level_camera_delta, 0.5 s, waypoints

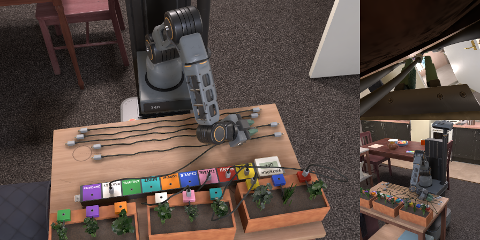R 239 1099 817, 76 48 45, -35 -29 89, 21. Base. Camera 1886, 0 79 61, 100 0 0

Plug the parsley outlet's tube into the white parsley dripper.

R500501500500500500479 B500500500
